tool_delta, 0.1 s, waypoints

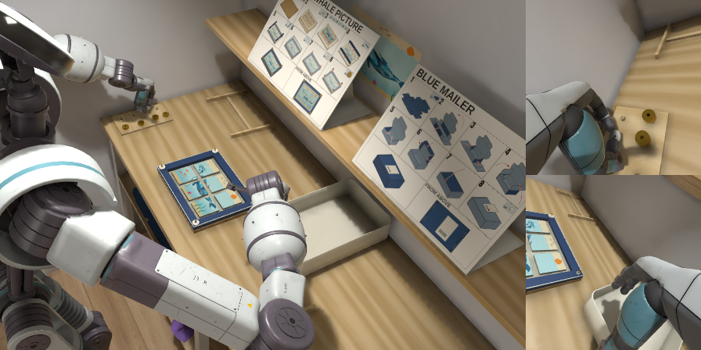R 88 1207 1118, -1 100 0, 41 0 91, 110, tips 22 -7 153, 34 123 155, 9 123 155. L -389 1305 1757, 0 100 0, -27 0 -96, 5, tips 24 -38 134, 27 -72 135, 9 -55 82. Base. Camera 1342, 4 68 73, 100 -5 0

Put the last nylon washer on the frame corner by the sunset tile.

R500500500499500498499t500500500i500500500m501499501 L584554493500500514496t501495498i501504498m500500500 B500500500
